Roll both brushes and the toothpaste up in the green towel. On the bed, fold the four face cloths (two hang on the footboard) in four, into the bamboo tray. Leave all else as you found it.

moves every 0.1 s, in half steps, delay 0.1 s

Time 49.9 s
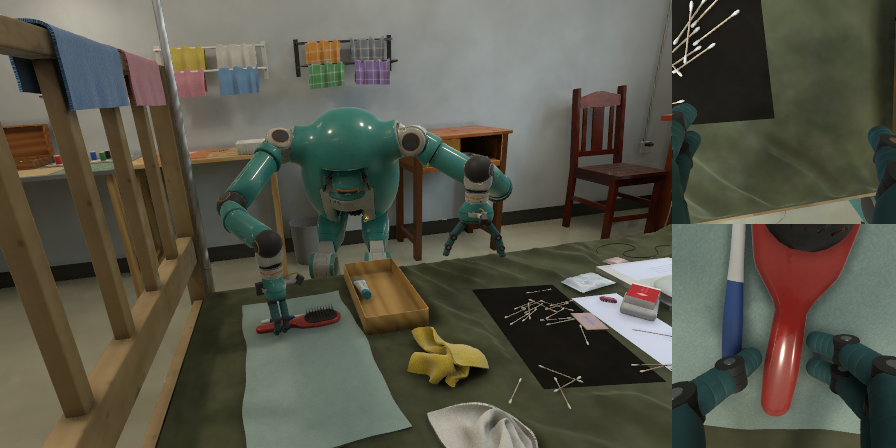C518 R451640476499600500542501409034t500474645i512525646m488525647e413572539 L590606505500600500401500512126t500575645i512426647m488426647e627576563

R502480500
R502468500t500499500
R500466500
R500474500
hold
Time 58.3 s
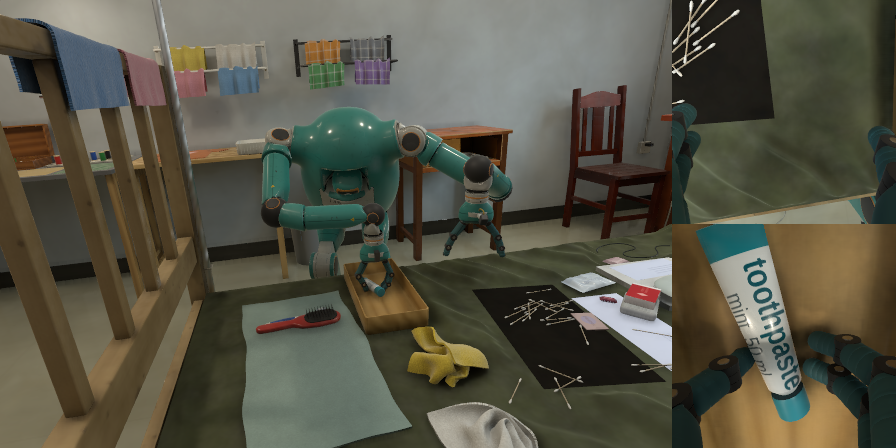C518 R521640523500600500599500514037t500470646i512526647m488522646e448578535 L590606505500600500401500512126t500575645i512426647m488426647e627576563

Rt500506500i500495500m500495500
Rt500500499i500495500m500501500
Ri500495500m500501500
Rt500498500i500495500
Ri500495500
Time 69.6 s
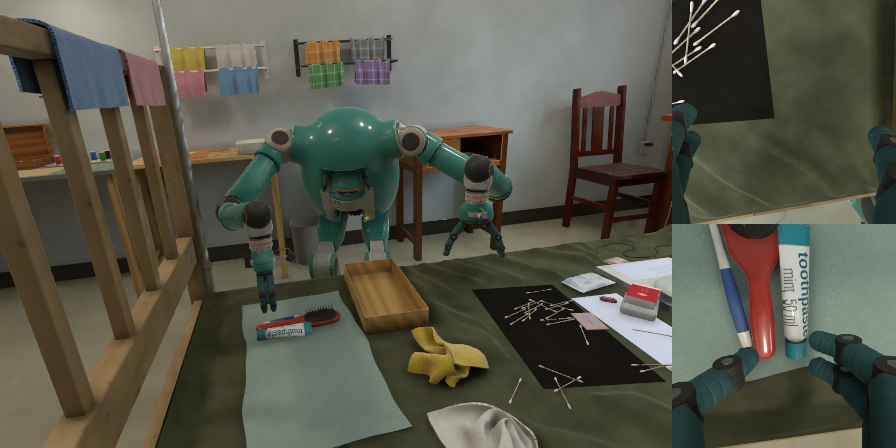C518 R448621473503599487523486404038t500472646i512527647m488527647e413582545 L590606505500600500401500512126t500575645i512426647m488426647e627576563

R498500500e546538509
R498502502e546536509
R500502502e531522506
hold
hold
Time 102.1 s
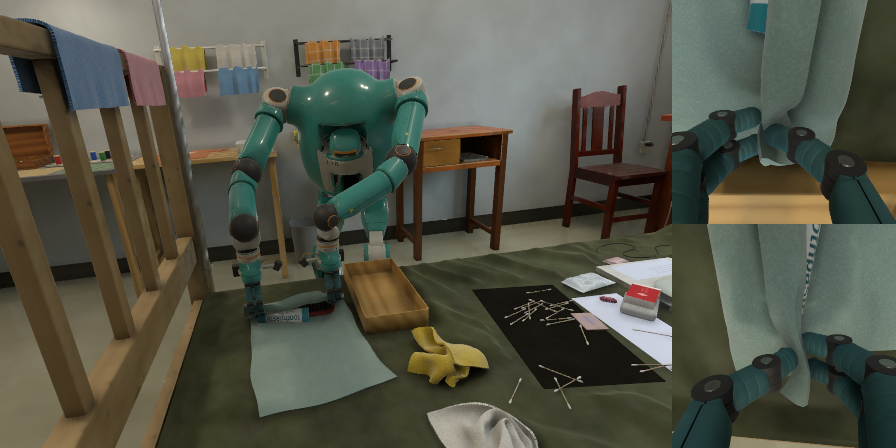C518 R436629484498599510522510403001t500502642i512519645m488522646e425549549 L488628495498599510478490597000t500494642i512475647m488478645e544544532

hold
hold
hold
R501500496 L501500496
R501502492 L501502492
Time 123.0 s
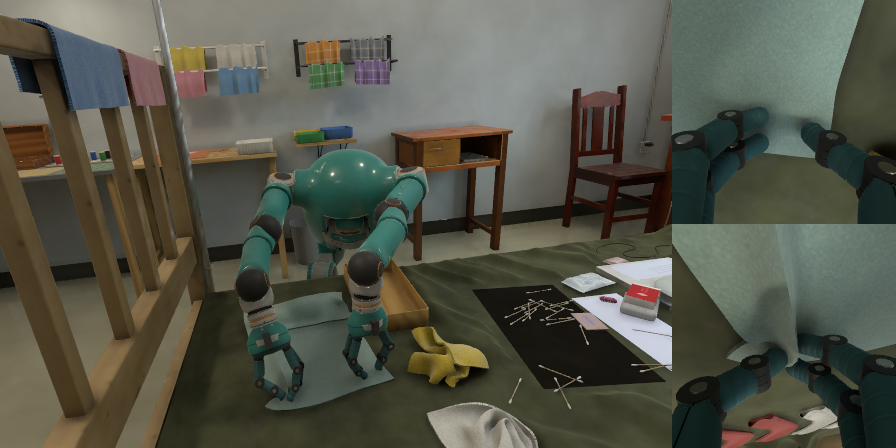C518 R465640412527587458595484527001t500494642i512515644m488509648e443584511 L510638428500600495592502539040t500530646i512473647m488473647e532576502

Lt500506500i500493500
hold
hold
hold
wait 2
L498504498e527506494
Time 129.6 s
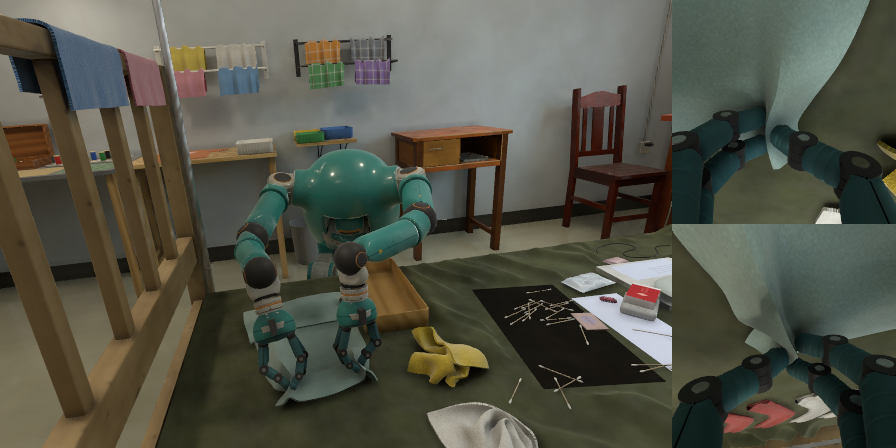C518 R467633416522585453596489525000t500495642i512516644m488509648e429591514 L505634431506597478595502531001t500498640i512479645m488482646e554578498

R483462539495504505500i500487495m500470484 L485460535492506497500i500520493m500523491
R481462539494504503500t500523486 L485462539492506499500t500483489
R482464541494502503500 L488466540492506499500
R480470541497502505500i500486495 L488468540492506497500i500520492m500523490
R480470541497502505500 L486470540492504497500
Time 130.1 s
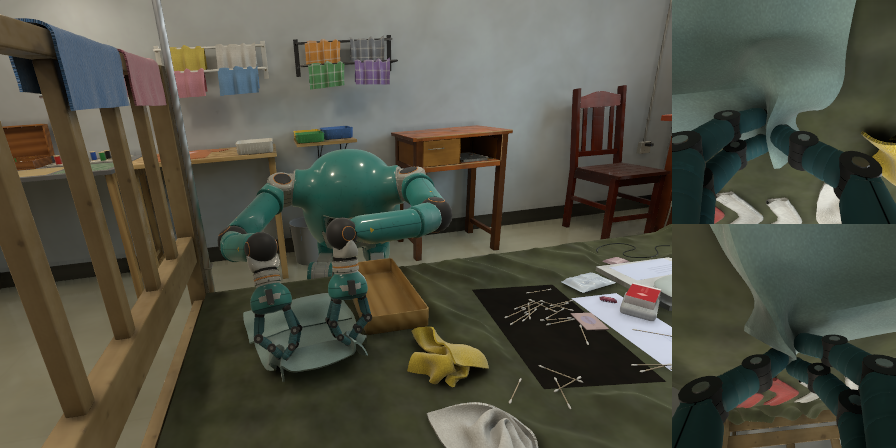C518 R462623427517583448597494523000t500495643i512516644m488509648e414594519 L501624441506595469597502525001t500499640i512479646m488483646e562574498

R482470541497502505500 L485474539492502497500e512482500
R482472543497502505500i500486494e460494518 L488476540492502497500
R482476545497502505500e460490518 L488478542491502495500
R484480541499502504500 L487480538492502497500
R485484537499502504500 L489486534492502497500
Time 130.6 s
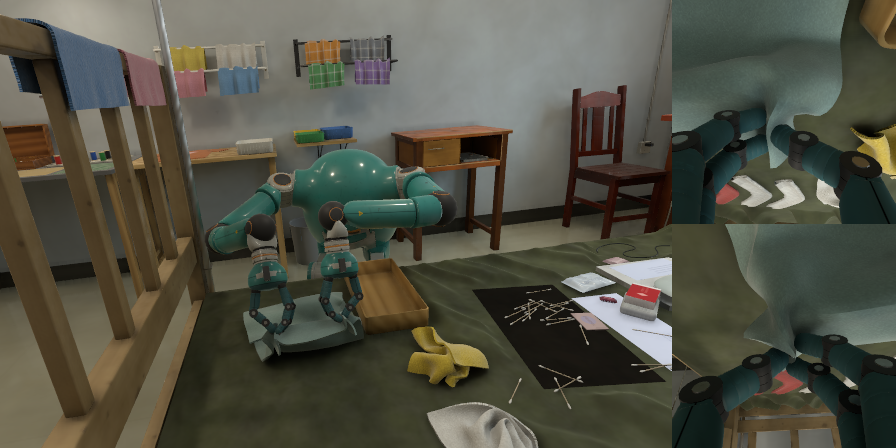C518 R458616439513582444598499521000t500495643i512516644m488509648e404593524 L498617452507591460597502523001t500499640i512479646m488483646e564571498

R488486530 L492490527493502497500
R491492520 L495494519
R493496509500500502500
L500500502500500500500
hold
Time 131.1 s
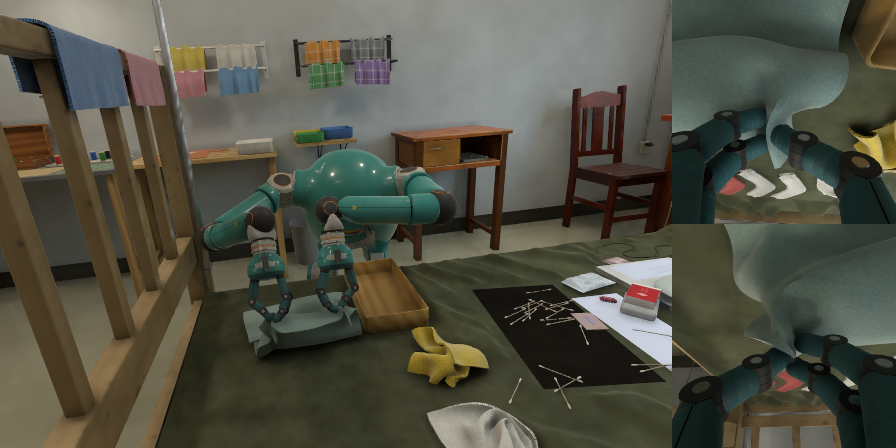C518 R456614444512582444598500521000t500495643i512516644m488509648e400593526 L496615456508590457598502522001t500499640i512479646m488483646e564570498

hold
hold
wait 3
Re502496502 Le500496502
hold
R499500496e501492504 Le500494502
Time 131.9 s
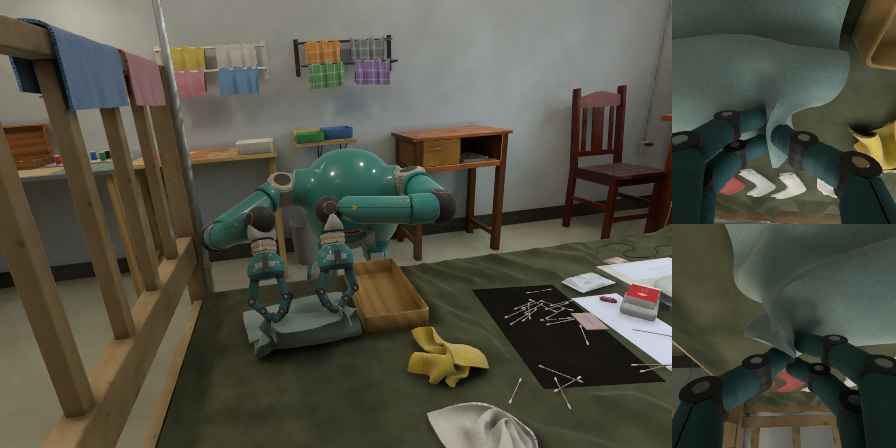C518 R456614444512582444598500521000t500495643i512516644m488509648e400592526 L496615456508590457598502522001t500499640i512479646m488483646e564570498

R497504496e501492506 Le501492504
Re501490508 L500502500e499490506
R498502498e501488508 L500504500e499490506
Re503486510 Le499488506
Re504484512 Le499486508
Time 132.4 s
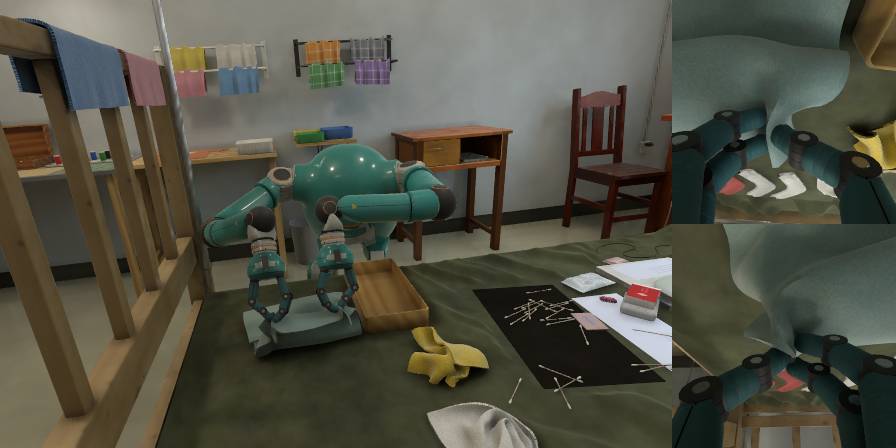C518 R456614444512582444598500521000t500495643i512516644m488509648e400590528 L496616456508590457598502522001t500499640i512479646m488483646e564567499

Re504480512 Le499484510
R497504496e506478513 L502504500e497482510
Re506476513 Le498480512
R498504498e508474515 L502504500e496478513
Re508472515 Le494476515
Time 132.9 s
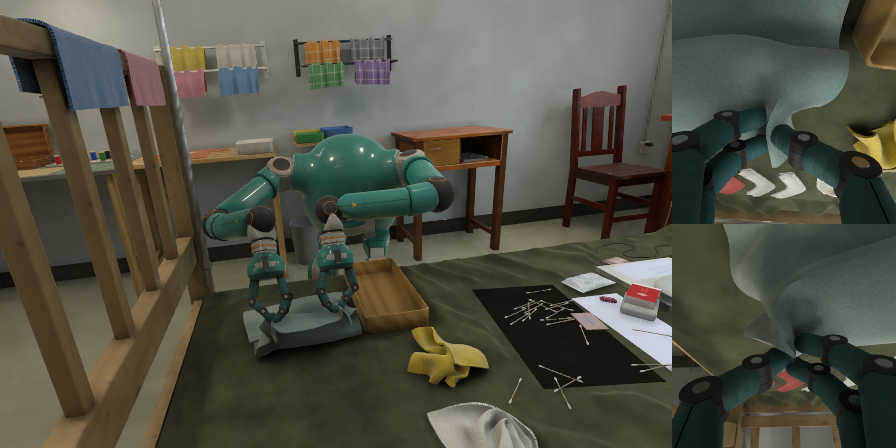C518 R456614444512582444598500521000t500495643i512516644m488509648e402584531 L496615456508590457598502522001t500499640i512479646m488483646e563562502

Re510472515 Le494476515
Re512472514 Le494478515
Re512470514 Le492478517
Re514468514 Le490476518
Re514468514 Le490474518
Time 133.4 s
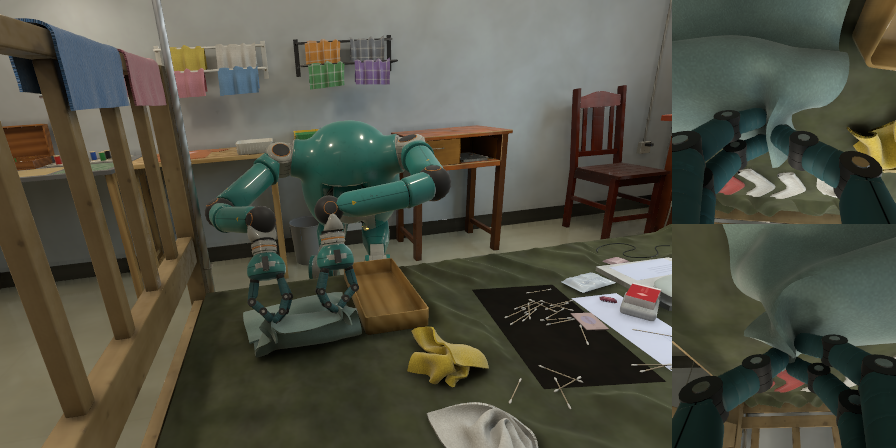C518 R456614444512582444598500521000t500495643i512516644m488509648e405574536 L496615456508590457598502522001t500499640i512479646m488483646e561554507

Re516470512 Le490476518
Re516470512 Le488478518
R498504498e518470512 Le488478518
Re518468510 Le486476518
R498504498e518468510 Le486476518
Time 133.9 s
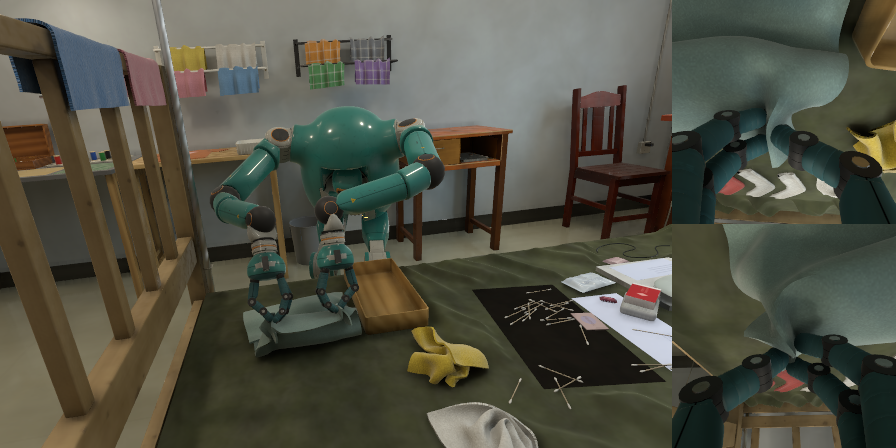C518 R456614444512582444598500521000t500495643i512516644m488509648e408567539 L496615456508590457597502522001t500499640i512479646m488483646e559548510

Re520470509 Le486478518
Re520470509 Le486480518
Re521470507 L502502500e485480518
Re521470507 Le485480518
R498502500e521470507 Le483480519
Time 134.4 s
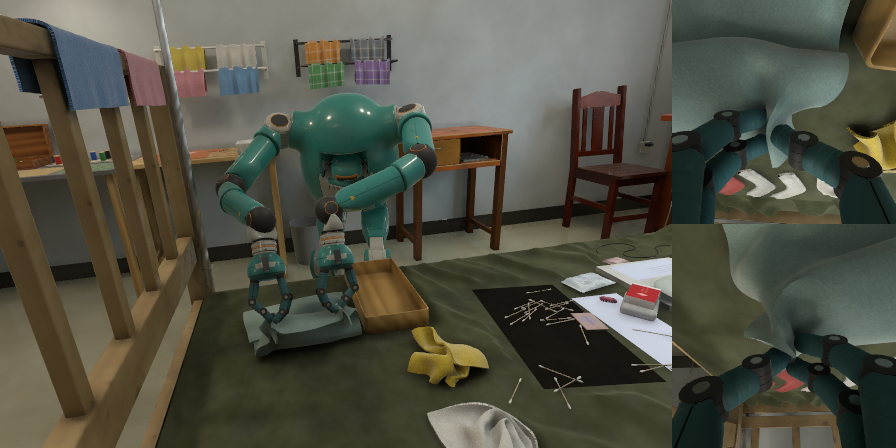C518 R456614444512582444598500521000t500495643i512516644m488509648e413559541 L496615456508590457597502522001t500499640i512479646m488483646e554542515

Re523468505 Le483480519
Re523470505 Le482482517
Re521476503 L502502500e484484514
Re516480502 Le488490512
Re514482502 Le490490512
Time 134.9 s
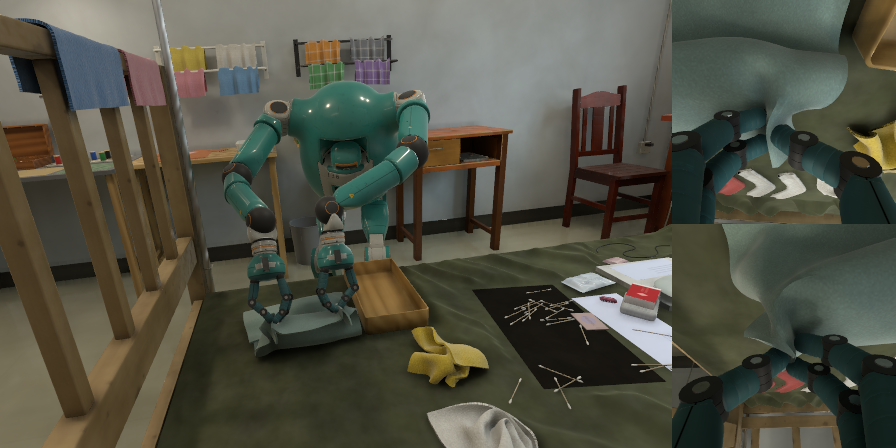C518 R456614444512582444598500521000t500495643i512516644m488509648e420550543 L496615456508590457598502522001t500499640i512479646m488483646e549536520

Re514484502 Le489490510
R500498500e512486500 L502500500e491492509
Re510488501 Le493494507
L502500500500500498500
Re506492499 Le495498505
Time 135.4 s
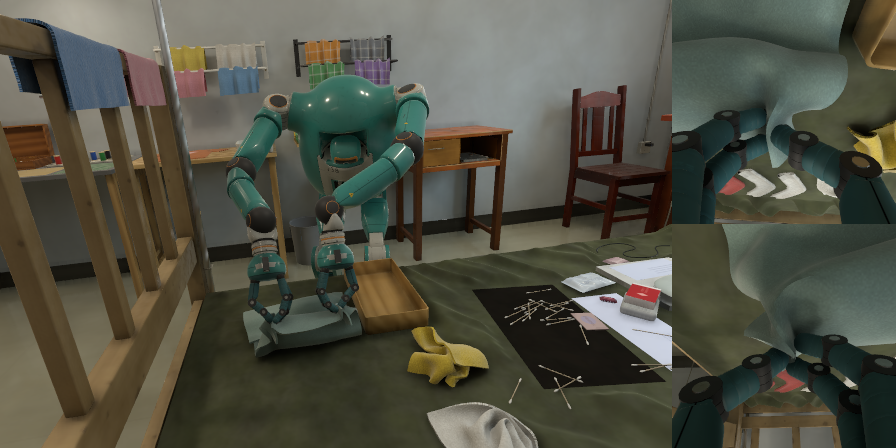C518 R456614444512582443598500521000t500495643i512516644m488509648e422547543 L496615456508590457598502522001t500499640i512479646m488483646e547534522

hold
hold
hold
R498496498
R498496498
hold
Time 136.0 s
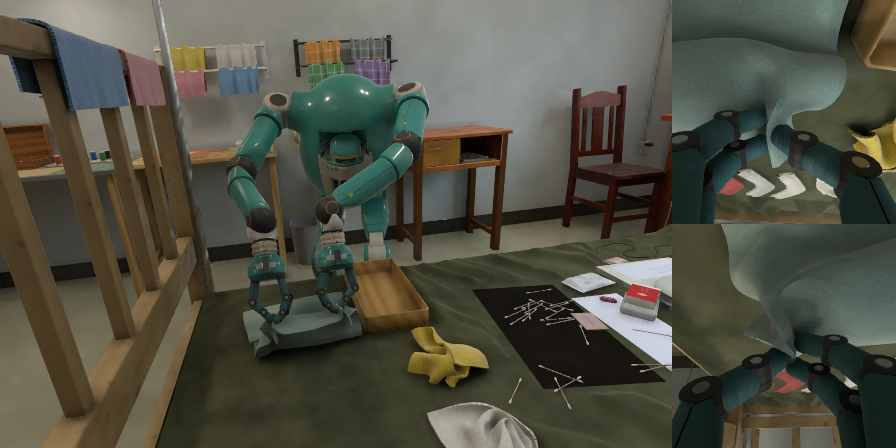C518 R456614444512582444598500520000t500495643i512516644m488509648e423546543 L496616456508590457598501522001t500499640i512479646m488483646e546534523

hold
R496484503502500502500 L501488504502500500500
R495468509506500501500 L499476508504502501500
R492450517510500503500 L496462515506500501500
R490438526513500504500 L495454521508500501500
R488436530515500504500 L494452525508500501500
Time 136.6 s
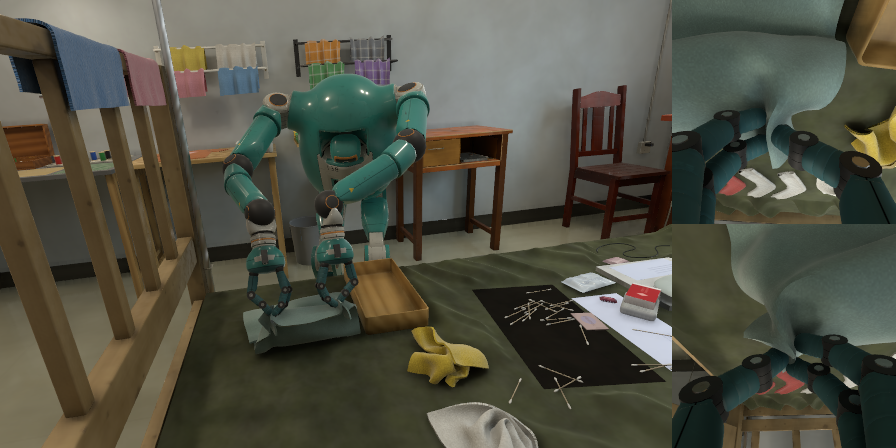C518 R455607447511585448598500521000t500495643i512516644m488508648e417542543 L495610459507591460598502522001t500499640i512479646m488483646e550530521

R489442534515500504500 L494456529508500501500
R487448536515500504500 L493460533510500503500
R488452540515500504500 L493466535510500503500e513476490
R486460542517500504500 L491470538512500500500
R485468547517500504500 L490476540512500500500
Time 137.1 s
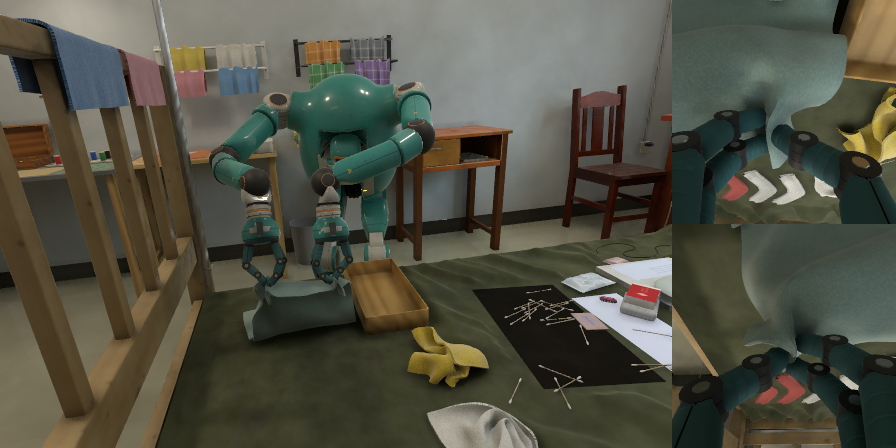C518 R453594457508591460598501521000t500495643i512516644m488508648e409536544 L493599467505594468598502522001t500499640i512479646m488483646e554524519

R483474551519500503500 L491480546514500502500
R482476557519500503500 L489480550514500502500
R482478559519500503500 L488482554514500502500
R481484561519500505500 L486488557514500502500
R483490561517500504500 L486494555514500502500
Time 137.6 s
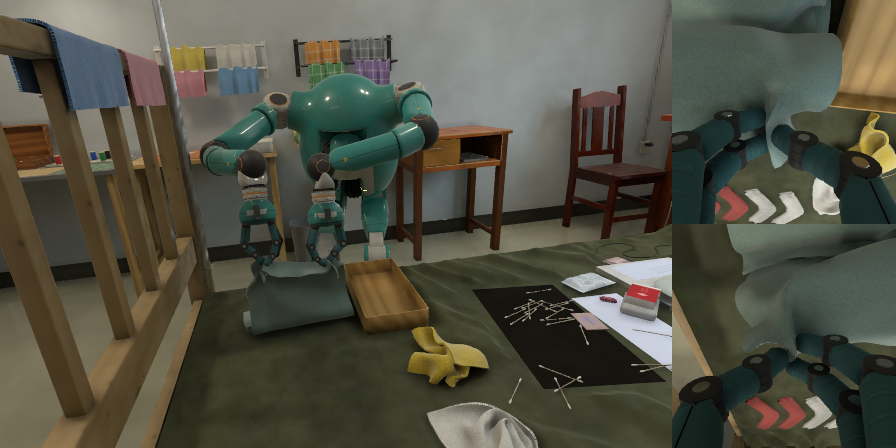C518 R448588472505597475598500521000t500495643i512516644m488508648e402533548 L489594481503598479598501522001t500499640i512479646m488483646e556523518

R483496561515500504500 L488502554512500500500
R481504561515500504500 L488508554510500501500
R500500500500500500500 L500500500500500500500
hold
hold
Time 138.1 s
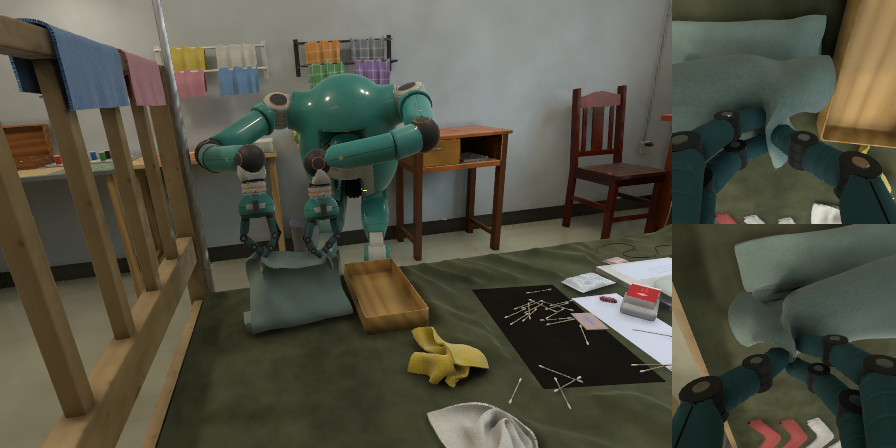C518 R447588480504598481598500521000t500495643i512516644m488508648e399533550 L487593488502599485598501522001t500499640i512479646m488483646e557524518

hold
hold
hold
hold
hold
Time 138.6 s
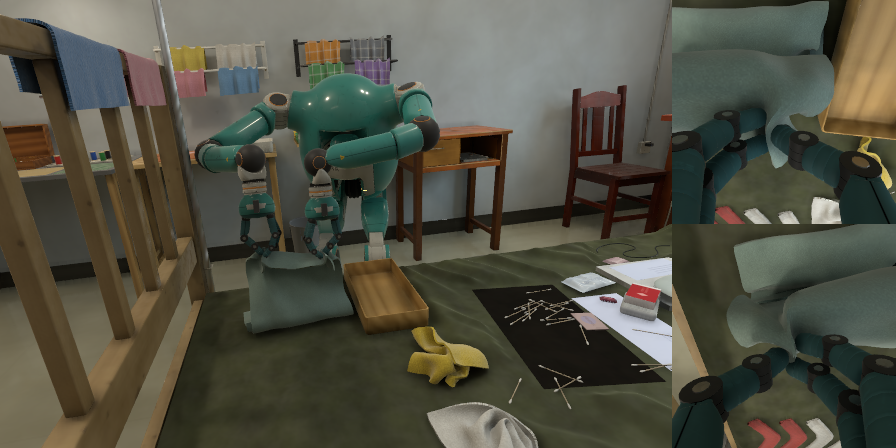C518 R447588480504598481598500521000t500495643i512516644m488508648e399533550 L487593488502599485598501522001t500499640i512479646m488483646e556524518

hold
hold
hold
hold
R498500500 L500502500
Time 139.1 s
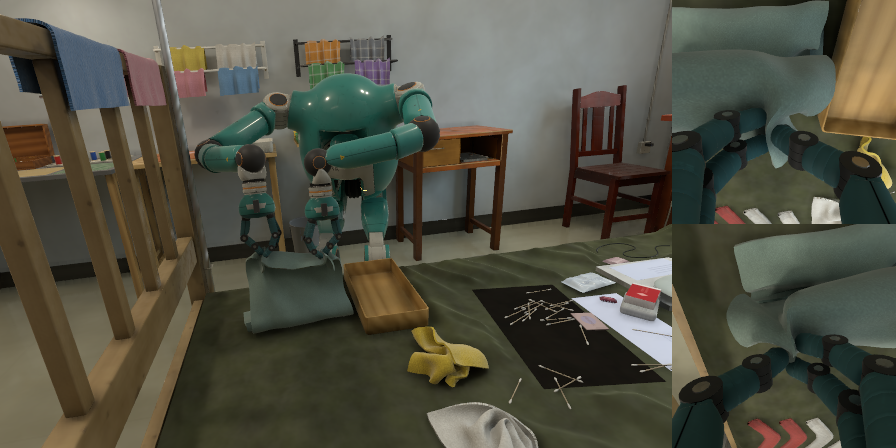C518 R447587480504598481598500521000t500495643i512516644m488508648e399533550 L487593488502599485598501522001t500499640i512479646m488483646e556524518

R498502500
Re502492502 Le496492503
Re505488503 L500502500e495486507
Re507484505 Le495486509
Re507484505 Le493488509
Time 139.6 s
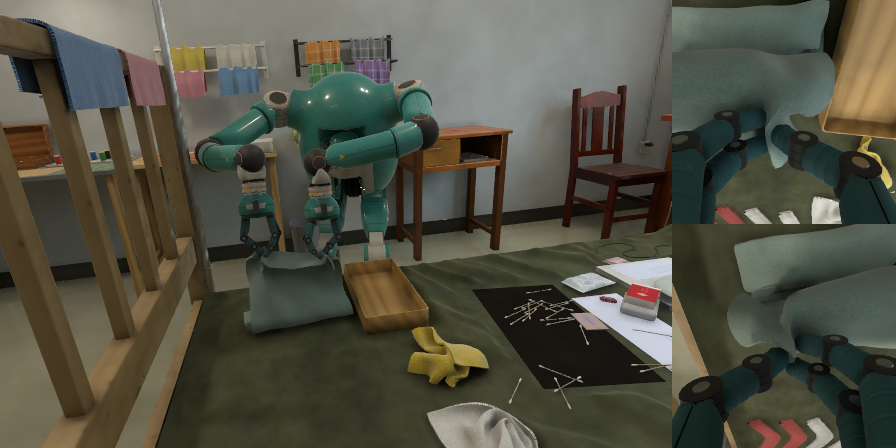C518 R447587480504598481598500521000t500495643i512516644m488508648e399531550 L487593488502599485598501522001t500499640i512479646m488483646e556522519

R500504500e509482505 Le494484511
Re509478505 Le492482511
Re511476506 L500504502e490480514
Re513474508 Le488478516
Re515472508 Le486476518
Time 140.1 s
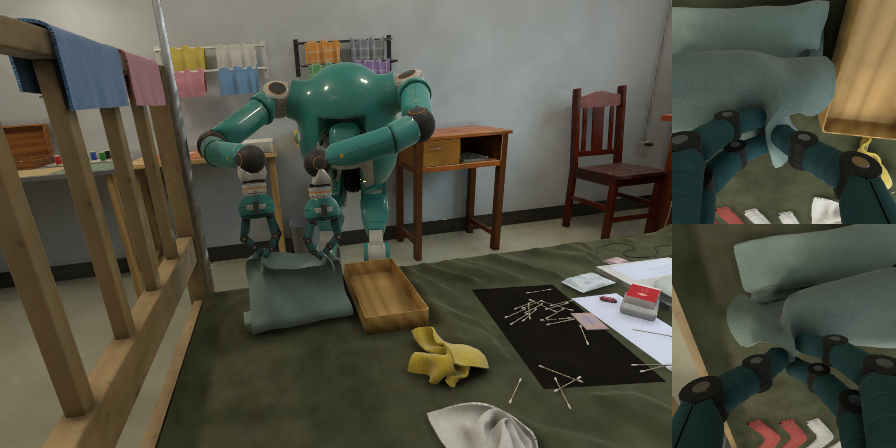C518 R447588480504598481598500521000t500495643i512516644m488508648e402525552 L487594488502599485598501522001t500499640i512479646m488483646e553516523

Re515470508 Le485476520
Re517470508 Le483476521
Re519470507 Le483478523
Re521472507 L502502502e481478525
Re521472507 Le479478525
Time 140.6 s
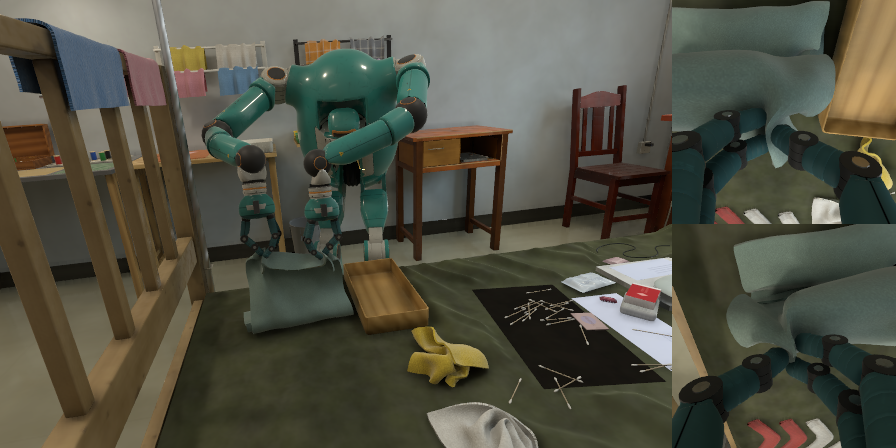C518 R447588480504598481598500521000t500495643i512516644m488508648e407517554 L487594488502599485598501522001t500499640i512479646m488483646e548510529

Re521474505 L502500500e479480523
R500498500e519478505 L502500500e481484523
Re517480504 Le483486521
R498496500 L500496500e484488516
R500496500 Le491492509
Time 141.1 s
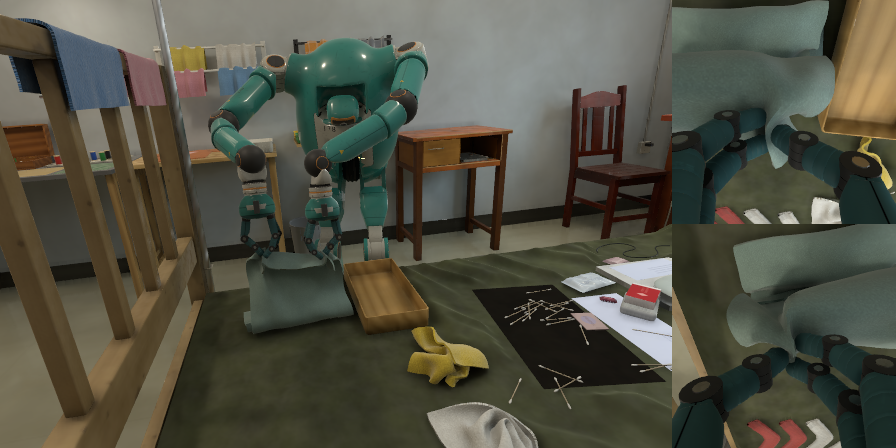C518 R447588480504598481598500521000t500495643i512516644m488508648e412511555 L487594488502599485598501522001t500499640i512479646m488483646e543506535

hold
R500498500t500522487i500487495m500472485
Rm500471485 L502498498
R498496498t500523485i500485494m500470484
hold
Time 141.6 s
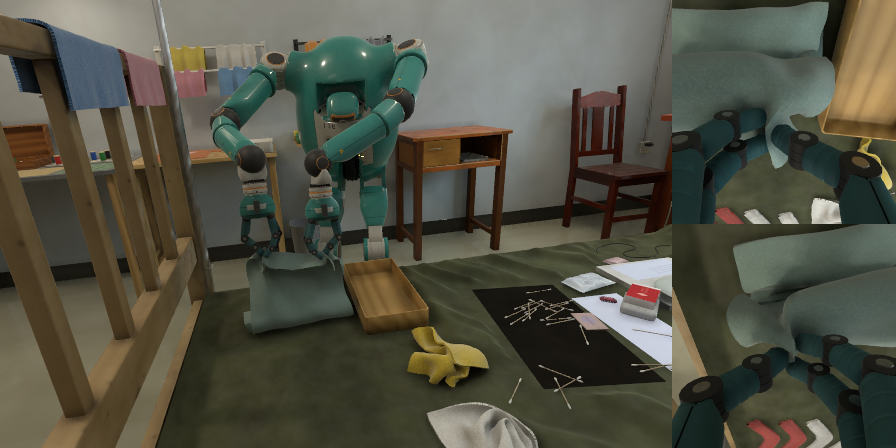C518 R447588480504598481598500521000t500495643i512516644m488508648e413510556 L487594488502599485598501522001t500499640i512479646m488483646e543505535

Rt500524485
hold
hold
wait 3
R497502508503500506500 L499502506501500504500
R493506519506500511500 L496506517503500510500
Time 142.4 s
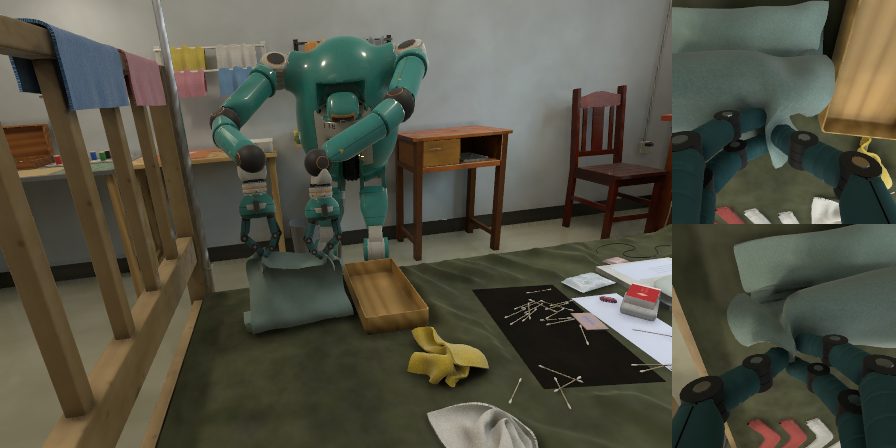C518 R446588481502598482598501520000t500495643i512516644m488508649e413510556 L487594488501599485598502522001t500499640i512479646m488483646e543505535

R493510533509500519500 L494514529505500518500
R490514544512502525500 L493518537505500521500
R491516548511502523500 L494518541507502519500
R489518550511502519500 L493518546509502517500
R489520552508502515500 L493518548508502515500
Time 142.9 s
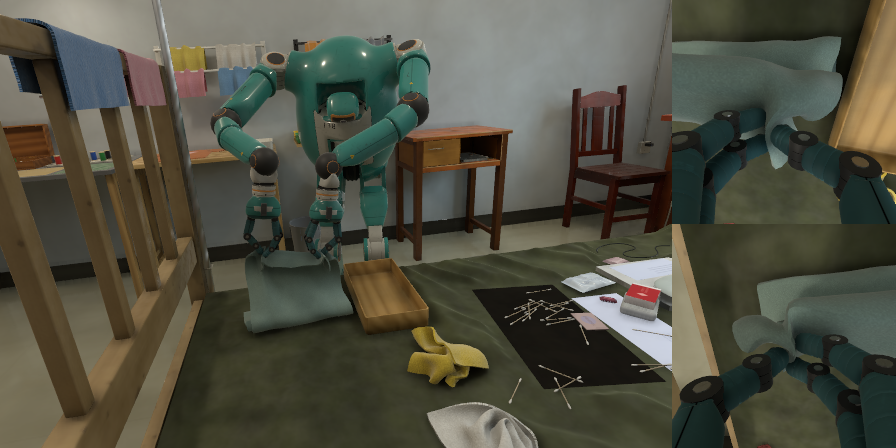C518 R444591491486598490597516520000t500495643i512516644m488508648e413511556 L485597497486599490596516522001t500499640i512479646m488483646e553509534

R489522550508502515500 L493520548508502515500
R491522550508502513500 L493520546508502513500t500482489i500521492
R491524550507502509500 L493522546508502511500
R489526550509502509500 L493524546507502509500
R491528550509502507500 L493526546509502507500t500482488
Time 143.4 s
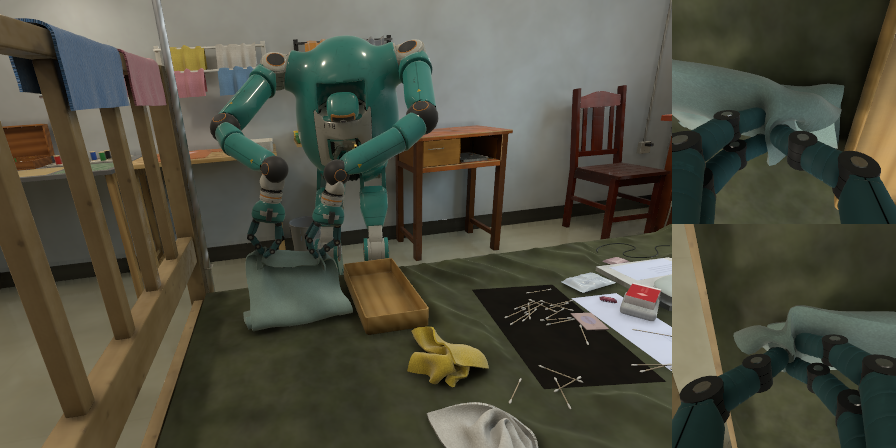C518 R441598506474597498595526520000t500495643i512516644m488508648e410515560 L482603511474597497594526522001t500498640i512479646m488482647e560516538

R491530548507502507500 L494526543509504507500i500522491m500524489
R491532546507502507500 L494528541507504507500
R492536544507502505500 L494532541505502505500e500516512
R492538542505502503500 L494534539505502503500e494516513
R492542540505502503500 L493536537504502501500
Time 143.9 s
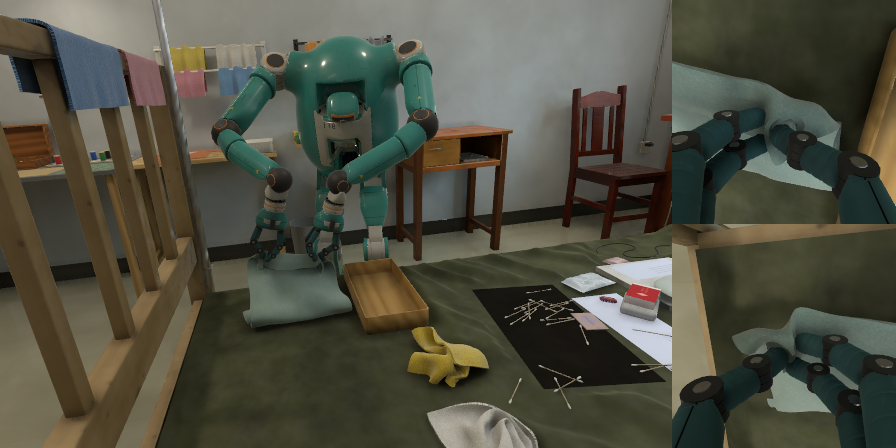C518 R439606517470595503594529520000t500495643i512516644m488508648e410519564 L480610521470595503593529521000t500498640i512479646m488482647e561520541

R492544540505500503500 L493538537504502501500
R491544538505500503500 L495538533504500501500
R493546533504502501500 L495542533504500501500
R493548533504502501500 L496542531504502501500
R492548531504500501500 L496542531
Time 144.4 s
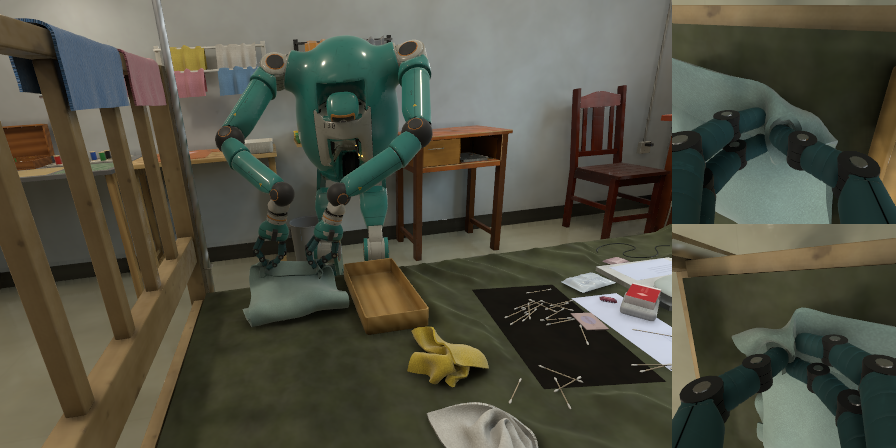C518 R437619528468594508593530519000t500495643i512516644m488508648e411526569 L478622531468594508593530521000t500498640i512479646m488482647e557528548

R494546527 L498540525
R493542521 L497538523502500502500
R495534519502500502500 L500530516
R496524513 L500522512
hold
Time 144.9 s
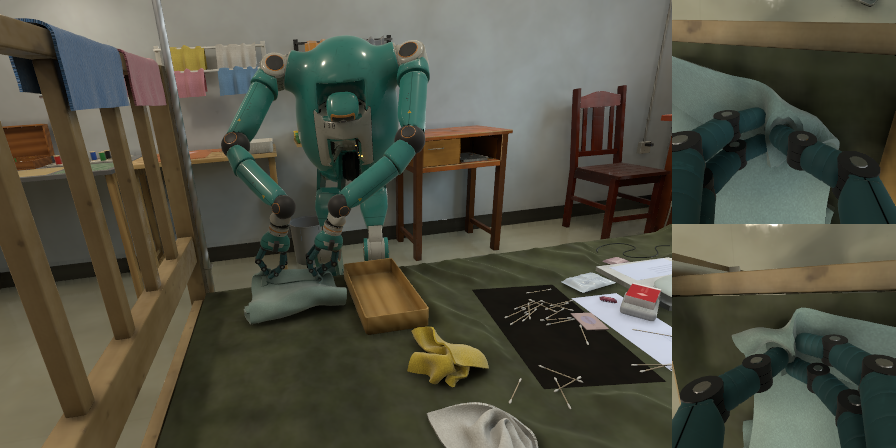C518 R436628534467594509593531520000t500495643i512516644m488508648e413529572 L478630536467594509593530522000t500498640i512478646m488482647e554532552

R498504502500500500500
R498502500
hold
hold
hold
R498508502 L501508504
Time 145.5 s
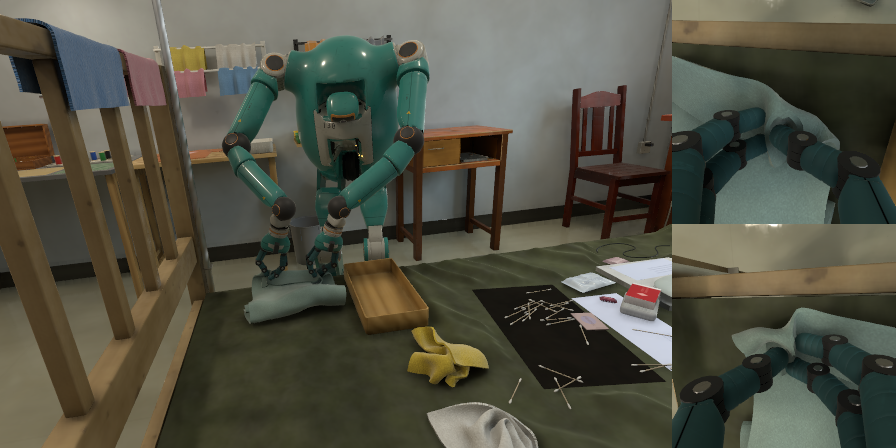C518 R436629534467594509593531520000t500495643i512516644m488508648e414530572 L477631536467594509593530522000t500498640i512478646m488482647e553532553

R497516505 L501514506
R497520507 L501518508
R497518505 L501516506
R496512503 L501510504
hold
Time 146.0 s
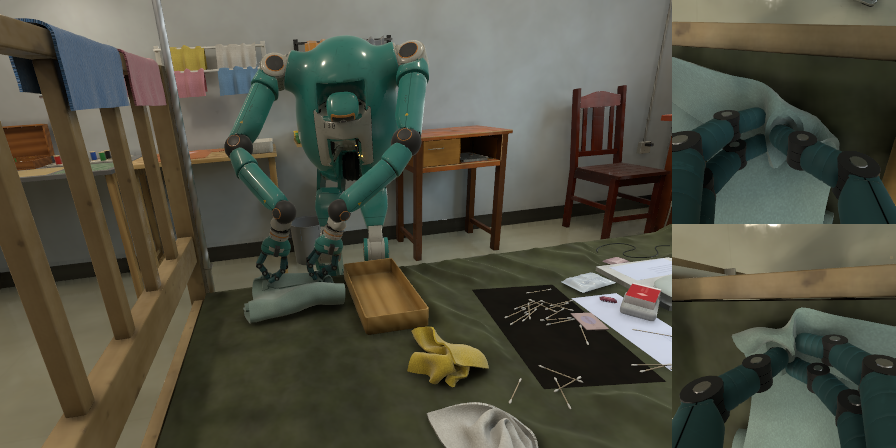C518 R435633535467594509593531520000t500495643i512516644m488508648e416532573 L477634537467594509593531522000t500498640i512478646m488482647e551534556

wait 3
Rt500520487i500487495m500474486 Lt500486491i500520492m500521491
Rt500504496i500497499m500492494 Lt500503500i500510497m500509496
Rt500484502i500508502m500512498 Lt500524504i500498499m500495499
Rt500477502i500512502m500520498 Lt500529505i500494500m500490500
Rt500475503i500512502m500522500 Lt500530504i500491501m500487501
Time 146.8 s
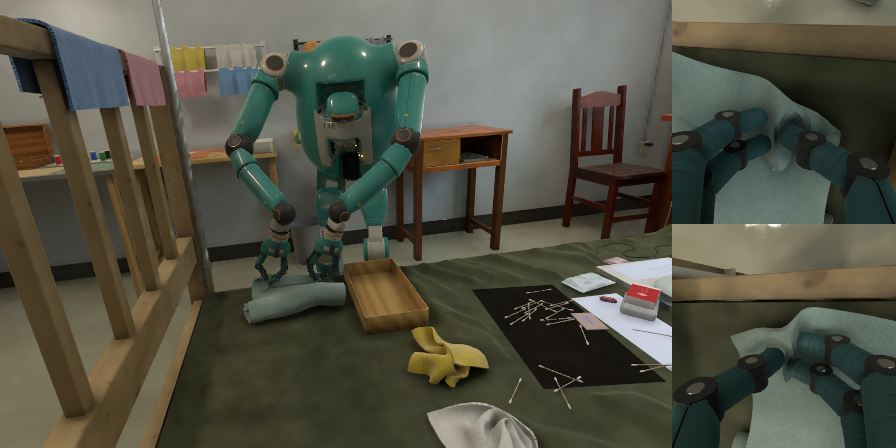C518 R435633535467594509593531520011t500488644i512519645m488512646e416532573 L478635537467594509593530522013t500510643i512479645m488482645e551534556

Rt500487501i500507501m500513500 Lt500515502i500494501m500492501
Rt500496500i500502500 Lt500505500m500497500
Lt500499500
Rt500501500m500499500
hold
hold
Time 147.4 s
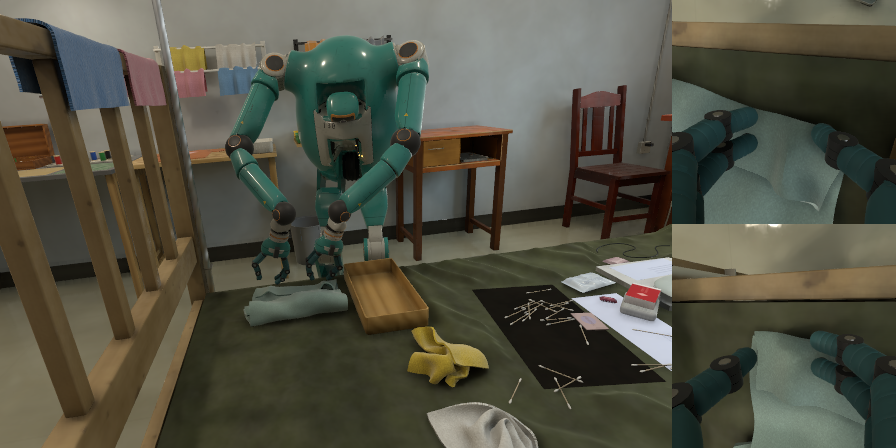C518 R435633535467594509593531520040t500471645i512528646m488528646e416532573 L477634537467594509593530522040t500530646i512472647m488472646e551534556

R502484500 L502484502
R506464497 L505466503500502500500
R507448493498504498500 L508450501498504498500
R507442491496510499500e468474490 L510444499496508499500e539472464
R504446485493518497500 L511446494492516499500e533468463
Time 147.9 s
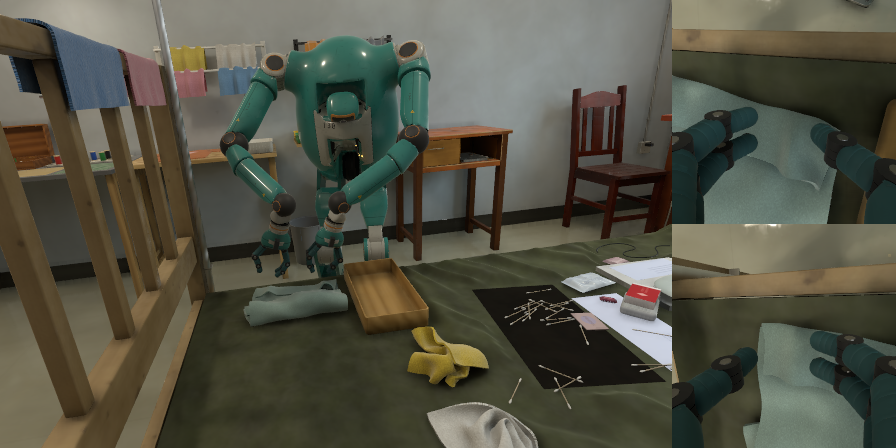C518 R437623534468594509594530516040t500471646i512528646m488528646e410528572 L479625538468594508594530518040t500529646i512472647m488472646e559530550

R505452477489524494500 L509450491490522497500
R504458469489526492500 L506458487488526498500
R500464462489526494500 L506464483486526498500
R500472458487526494500 L507472477488524498500
R498482458489524494500 L503480477490522497500
